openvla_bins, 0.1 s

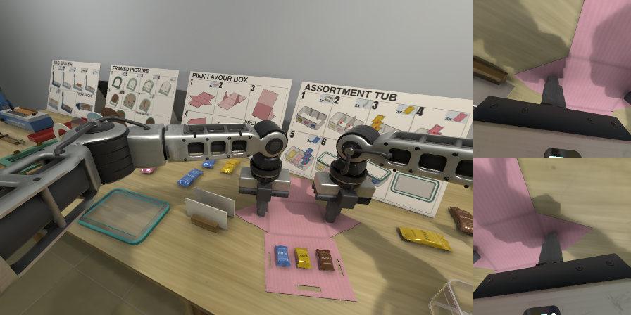R 234 148 485, 1 84 55, 99 6 -11, 0. L 64 137 502, 0 84 54, 99 7 -11, 0. Base. Camera 403, 0 -84 -54

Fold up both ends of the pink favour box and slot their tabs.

125 129 127 129 133 131 0 126 126 131 128 135 132 0 128 128 128
